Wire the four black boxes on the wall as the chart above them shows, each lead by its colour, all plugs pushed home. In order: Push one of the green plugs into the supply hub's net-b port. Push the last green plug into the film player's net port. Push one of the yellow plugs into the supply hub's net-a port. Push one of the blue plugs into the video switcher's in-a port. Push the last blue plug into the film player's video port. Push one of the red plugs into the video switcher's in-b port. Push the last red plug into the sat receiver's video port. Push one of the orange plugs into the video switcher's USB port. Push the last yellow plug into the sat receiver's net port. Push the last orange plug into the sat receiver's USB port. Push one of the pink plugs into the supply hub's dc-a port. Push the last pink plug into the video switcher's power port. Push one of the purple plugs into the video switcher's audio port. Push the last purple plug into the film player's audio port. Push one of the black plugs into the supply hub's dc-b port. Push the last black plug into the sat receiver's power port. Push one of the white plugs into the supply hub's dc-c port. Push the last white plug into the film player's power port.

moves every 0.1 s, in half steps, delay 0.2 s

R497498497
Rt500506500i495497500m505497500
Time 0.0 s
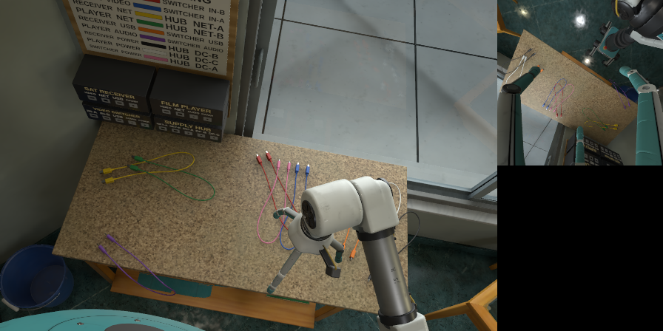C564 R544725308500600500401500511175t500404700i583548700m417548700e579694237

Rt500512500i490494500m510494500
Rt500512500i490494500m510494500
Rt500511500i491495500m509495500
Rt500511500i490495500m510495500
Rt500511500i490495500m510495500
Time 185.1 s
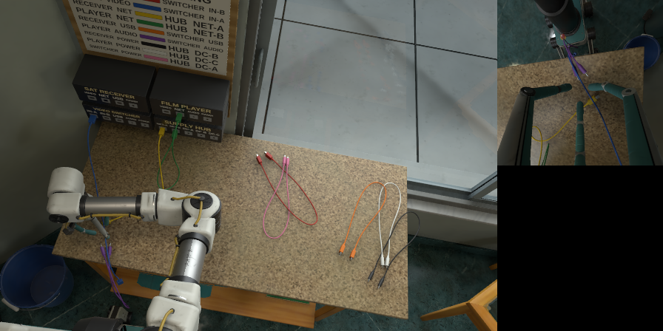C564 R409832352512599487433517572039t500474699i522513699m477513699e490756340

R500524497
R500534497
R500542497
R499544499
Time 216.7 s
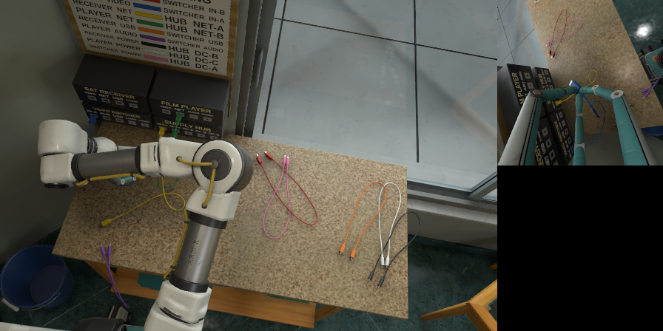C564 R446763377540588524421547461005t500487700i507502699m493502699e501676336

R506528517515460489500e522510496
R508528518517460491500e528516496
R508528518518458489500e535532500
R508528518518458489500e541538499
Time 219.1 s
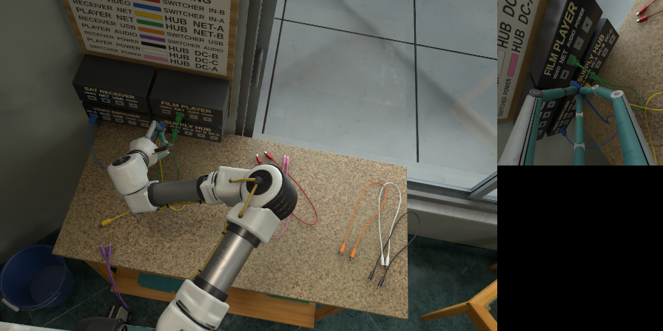C564 R454780413511563576483577439005t500487700i507502699m493502699e525698332

hold
hold
hold
hold
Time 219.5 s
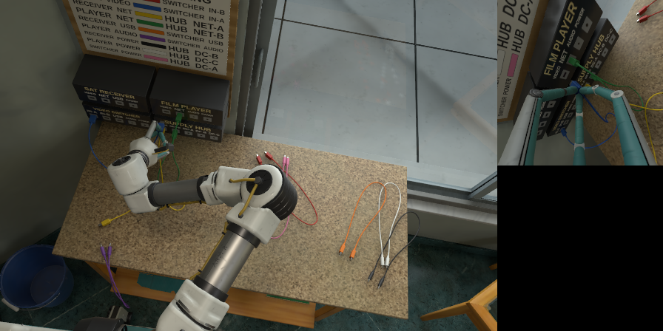C564 R454780413511563576483577439005t500487700i507502699m493502699e525698332

hold
hold
R500496503499500501500
R502494507497498503500
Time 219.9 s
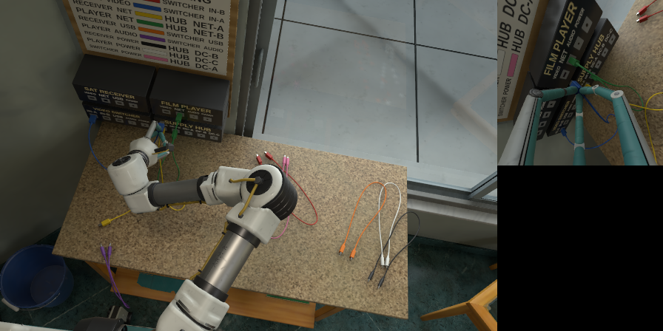C564 R454780413511563576483577439005t500487700i507502699m493502699e525698332

R506492514496498504500
R509492519493496505500
R511492524492496506500
R510490525493494507500
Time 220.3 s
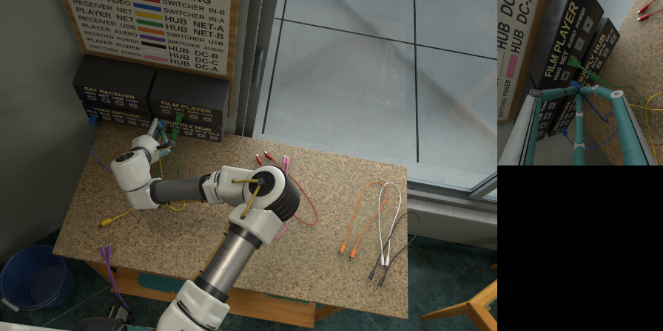C564 R455779415510565575482576437005t500487700i507502699m493502699e527698331

R508490521495496506500
R505492515496496504500
R500494508497498503500
R499496501
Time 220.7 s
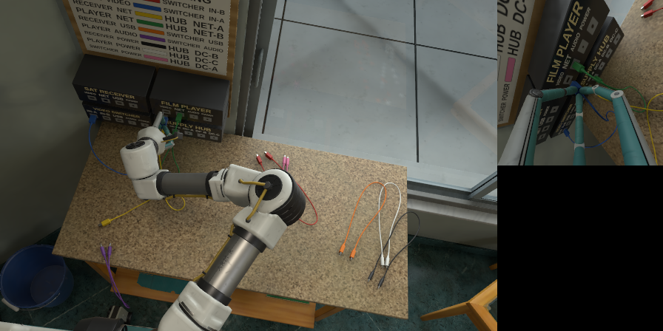C564 R457779419505569573481572433005t500487700i507502699m493502699e529697329

hold
hold
hold
hold
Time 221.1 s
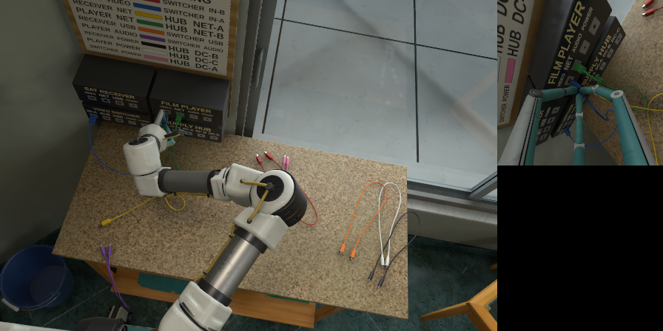C564 R457778420504569572481571432005t500487700i507502699m493502699e530697328

hold
R497500500
R499500504
R498502509
R496502510501502501500
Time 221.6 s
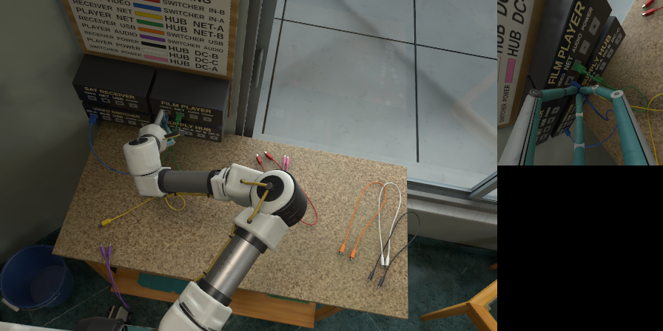C564 R457778420504569572481571432005t500487700i507502699m493502699e530697328

R495504509
R496502507
R495502506
R496502504
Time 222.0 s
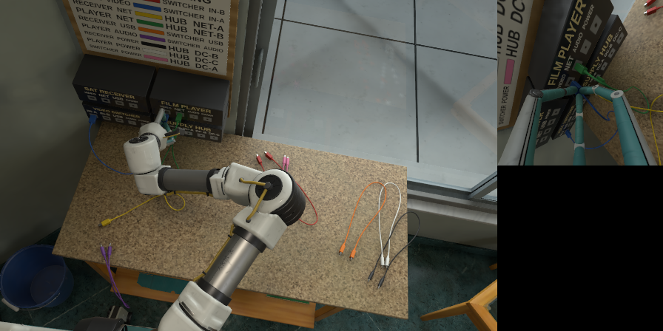C564 R457779422504569572480571433005t500487700i507502699m493502699e529698329

R496502504
R499500504
R499498504
R499496504
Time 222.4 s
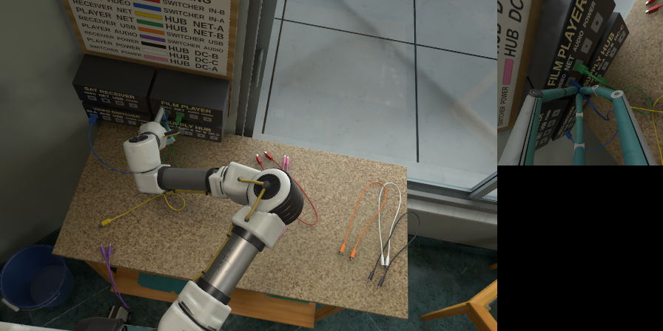C564 R456780423504569572480571433005t500487700i506502699m493502699e529698330

hold
hold
hold
hold
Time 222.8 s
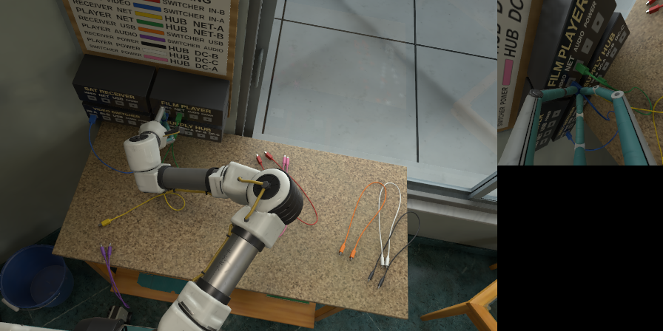C564 R457780423504569572480571433006t500487700i506503699m493504699e528698330

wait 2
R499498501504500498500
R497500500510502498500
R497502500518502495500
R497504500527504494500
R496504499536504493500
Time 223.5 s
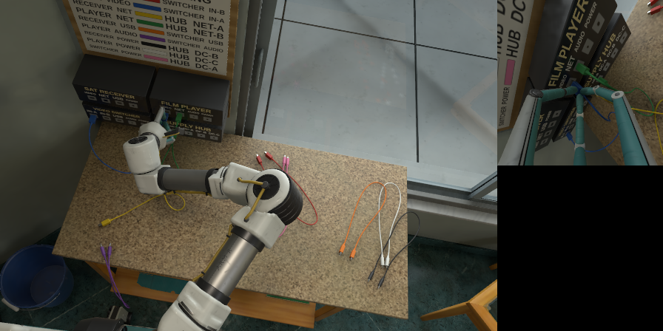C564 R457780423505567574480574435006t500487700i506504699m493504699e528699330

R496504499542506492500e501574511
R497504500542506492500i489495496e496582510
R497504500542506492500e493590510
R499502501536506493500i489494496e496582504
